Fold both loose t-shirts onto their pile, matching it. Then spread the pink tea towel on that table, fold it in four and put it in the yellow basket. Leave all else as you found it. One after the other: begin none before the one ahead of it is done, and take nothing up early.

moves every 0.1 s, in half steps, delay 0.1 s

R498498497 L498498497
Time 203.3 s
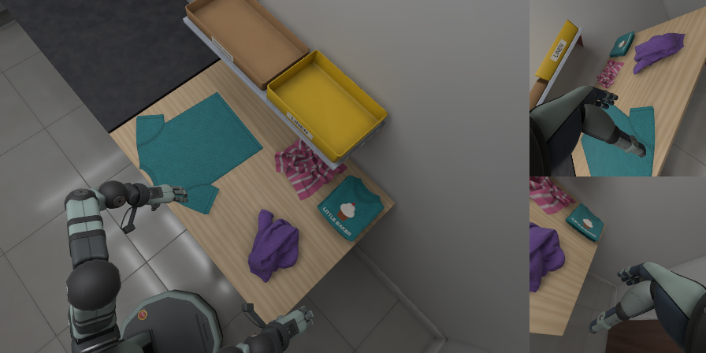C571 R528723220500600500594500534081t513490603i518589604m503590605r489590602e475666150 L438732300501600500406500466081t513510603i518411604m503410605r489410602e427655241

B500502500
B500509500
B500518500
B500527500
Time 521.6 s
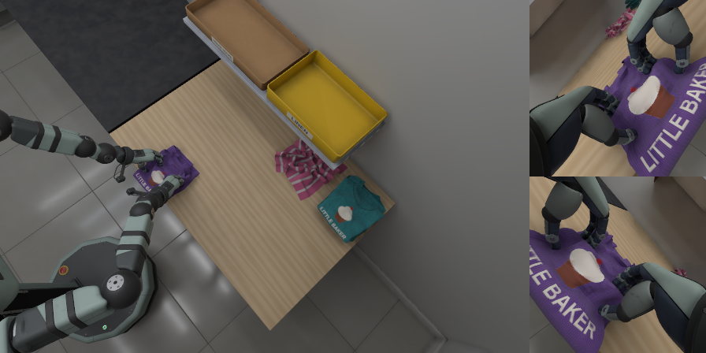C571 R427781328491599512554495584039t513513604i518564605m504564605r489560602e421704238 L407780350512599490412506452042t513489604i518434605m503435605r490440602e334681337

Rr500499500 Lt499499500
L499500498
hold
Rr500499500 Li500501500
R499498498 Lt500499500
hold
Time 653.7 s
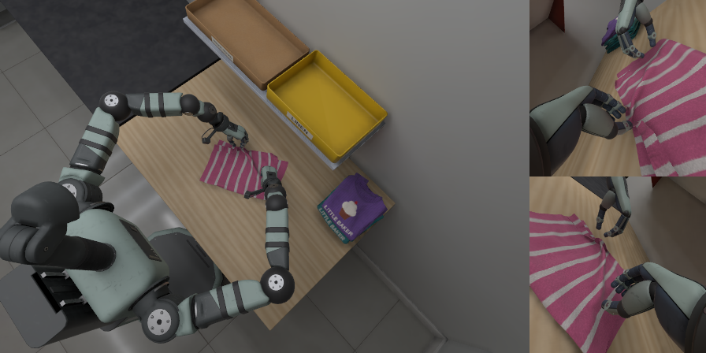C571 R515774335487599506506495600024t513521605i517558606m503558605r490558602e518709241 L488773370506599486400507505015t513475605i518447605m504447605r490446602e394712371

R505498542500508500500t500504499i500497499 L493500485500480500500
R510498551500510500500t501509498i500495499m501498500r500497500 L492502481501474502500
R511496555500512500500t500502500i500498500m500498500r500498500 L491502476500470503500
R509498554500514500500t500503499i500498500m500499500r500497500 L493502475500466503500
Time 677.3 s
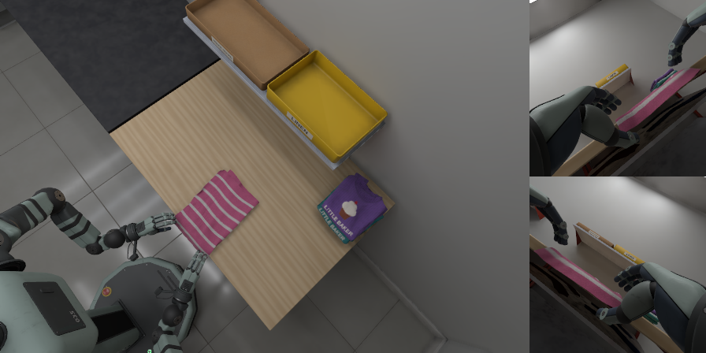C571 R457788264530549582529413541057t513505604i518574605m504574605r489575602e456751168 L429787294585548521457587475058t512496605i518425605m503425606r489425602e337750304

R518500516i500502500e497502500 L518500516e499500498
R521498519e496502498 L519500518e496500498
R523498520e496502501 L522498521e498500497
R522498518e499502506 L522498521e503500500
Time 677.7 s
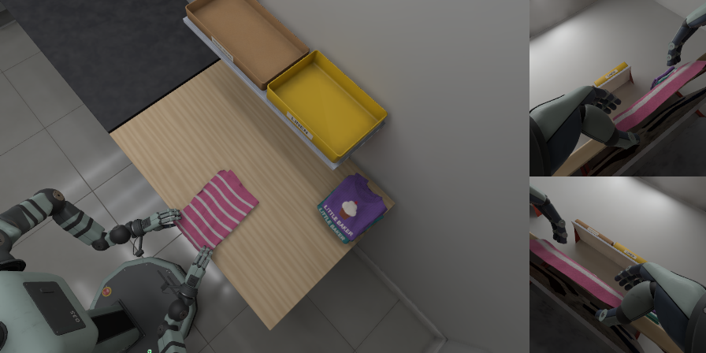C571 R461787267530549582529413541060t513503604i518575605m503576605r489576602e455751168 L433787298585548521457587475059t513496605i518425605m503425606r489424602e336751304

R514498512 L514498512
L505498503
hold
hold
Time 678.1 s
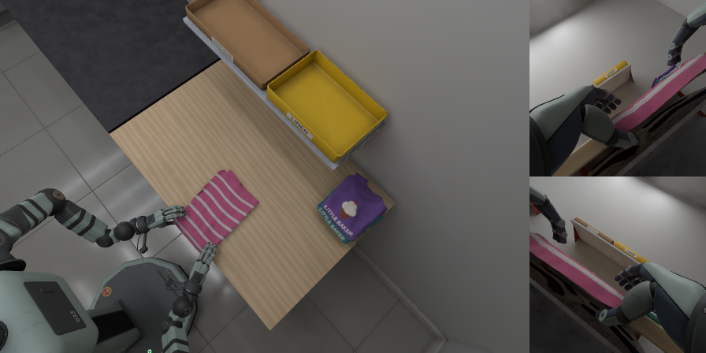C571 R463787269530549582530414541060t513503604i518575605m503576605r489576602e455751169 L435787300585548521457587475059t513496605i518425605m503425606r489424602e337751304

R495498497t500503501i500498500m500498501r500498500 L496498498t500499500i500502500m500502500r500501500
R495498497t500506500m500499500r500495500 L495498497t500496500i500504500m500504500r500505500
R496498495t500516500i500493500m500496500r500494500 L493496495i500505500m500505500
R495496494t500502500i500498500m500497500r500498500 L495496494t500496500i500505500m500505500r500505500
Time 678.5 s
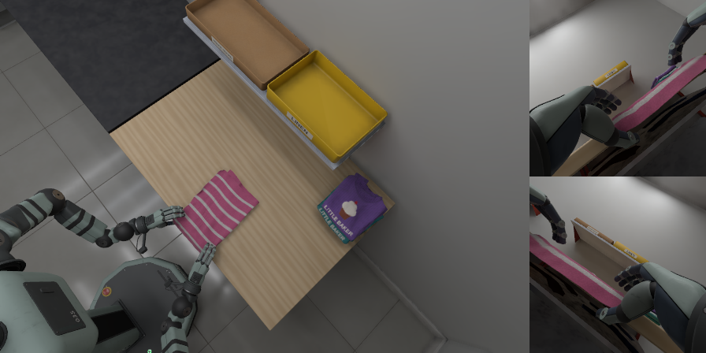C571 R462787268530549582530414541046t513513604i518571605m504573605r489571602e455751169 L434787299585548521457587475052t513493605i518429605m503429606r489428602e336750304

R493496495t500502500i500496500m500495500r500497500 L495496494t500496500i500505500m500505500r500505500
R493496495t500501500i500495500m500495500r500495500 L495496494i500505500m500505500r500505500
R493496495m500495500 L495496497t500496500i500505500m500505500r500505500
R493496495t500504500i500495500m500495500r500495500 L495496497t500496500i500505500m500505500r500505500e490500497
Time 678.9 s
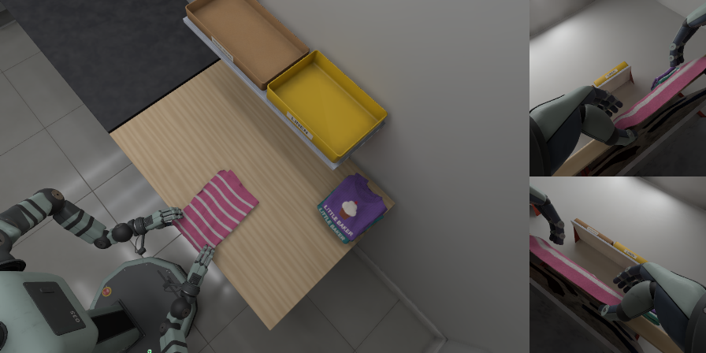C571 R461787267530549582530414541040t513514604i518566605m504567605r489567602e455751168 L433786298585548521457587475041t513489605i518435605m503435606r489434602e336750304

R496496495t500504500i500495500m500495500r500495500 L493496495t500496500i500505500m500505500r500505500
R495496494i500495500m500495500r500495500 L493496495t500495500i500505500m500505500r500505500
R493496495t500504500i500495500m500495500r500495500 L495496494t500496500i500505500m500505500r500505500
R495496497t500504500i500495500m500495500r500495500 L495496494t500495500i500505500m500505500r500505500
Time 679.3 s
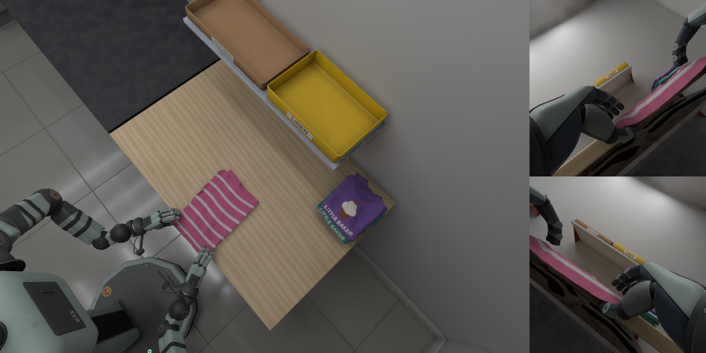C571 R460786267530549582530414541030t513518604i518560605m504561605r489561602e455751167 L432785297585548521457587475030t513484605i518441605m503441606r489441602e334750304

R496496495t500504500i500495500m500495500r500495500 L495496494t500495500i500505500m500505500r500505500
R495496494t500504500i500495500m500495500r500495500 L495496497t500494500i500505500m500505500r500505500
R495496494t500504500i500495500m500495500r500495500 L493496495t500495500i500505500m500505500r500505500
R493496495t500504500i500495500m500495500r500495500 Lt500494500i500505500m500505500r500505500
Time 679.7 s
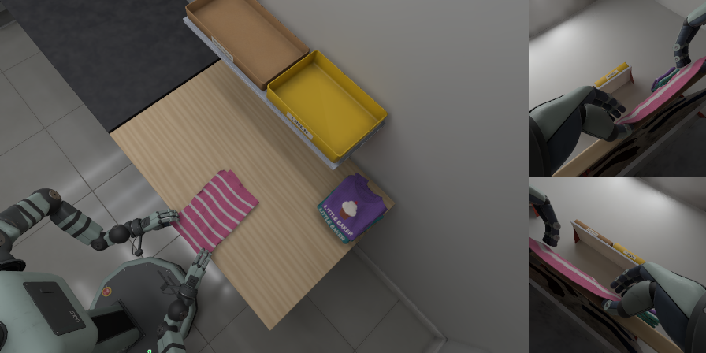C571 R460785266530549582530414541020t513522605i517555605m504555605r489555602e455751166 L431785297585548521457587475019t513479605i518447605m503447606r489446602e334750304

R493496495t500504500i500495500m500495500r500495500 L496498495t500495500i500505500m500505500r500505500
R495496497t500504500i500494500m500495500r500495500 L493496495t500494500i500505500m500505500r500505500e489502496
R496496495t500505500i500494500m500495500r500495500 L493496495t500494500i500506500m500506500r500506500e486502496
R495496494t499505500i500494500m500495500r500495500 L495496497t500494500i500506500m500506500r500506500
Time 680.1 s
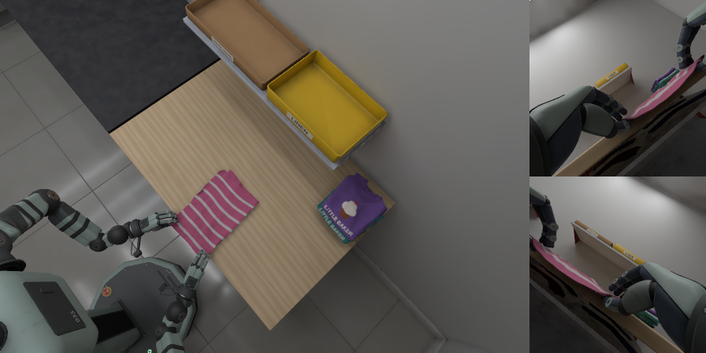C571 R459785265530549582530414541009t513527605i518548606m504549605r489549602e455751166 L431785296585548521457587475006t513472605i518453606m503453606r489453603e332751303

Rt499505500i500494500m500495500r500494500 Lt500494499i500506499m500506499r500506500
Rt500505500i500494499m500495500r500494500 Lt500494499i500507498m500507499r500506500
Rt500505500i500494498m500495500r500494500 L499500498t500493499r500506499
Rt500506499i500494498m500494499r500494500 Lt500493498i499504499m501503498
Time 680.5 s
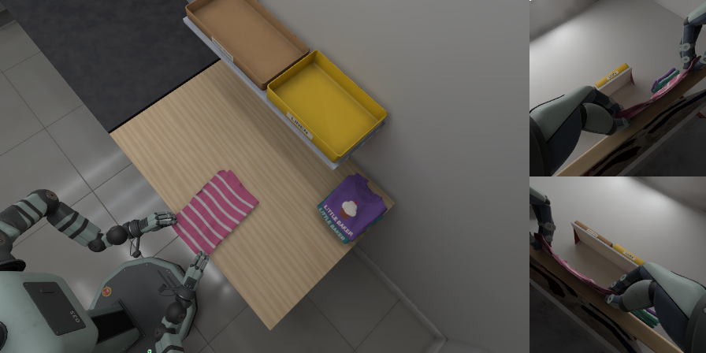C571 R458785265530549582530414541001t512530606i518543606m504544606r489541603e455750165 L430784296585548521457587475000t513470606i519457606m503458607r489461602e332751303

Rt500505499m500494499 Lt502479492i498511496m501507496
Rt501515495i499492497m500496498 Lt503469485i497517492m501510494
Rt503527489i498486494m501493496 Lt504466482i497520490m501511494
Rt504535482i497480490m501491494 L499498498
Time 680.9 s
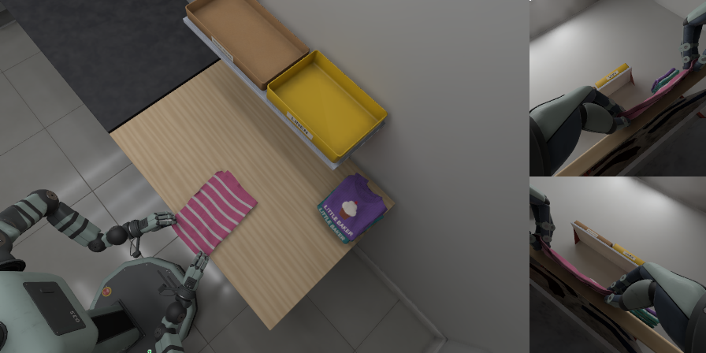C571 R458785265530549582530414541000t512530605i518543606m504542606r489538603e455750165 L430784296585548521457587475000t514469605i519457606m505459606r489462602e332751303

hold
hold
hold
hold
R501488502498500501500 L501488502498500504500
